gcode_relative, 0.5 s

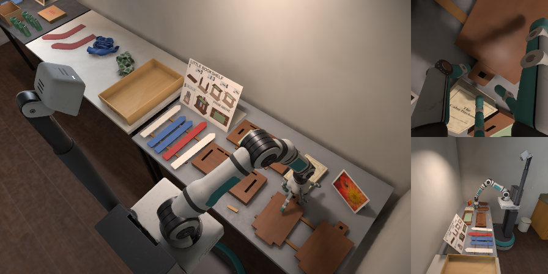R 594 -191 48, 4 0 -100, 31 95 2, 66, tips 0 -41 147, 113 -36 130, 24 33 147, -24 33 147, -113 -36 129. Base. Camera -87 -373 1365, 40 46 -79, 67 -74 -9

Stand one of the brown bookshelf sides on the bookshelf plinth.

G91 G1 X-0.1 Y0.1 Z-19.0
M100 (ring) -1.1 0.4 -0.2
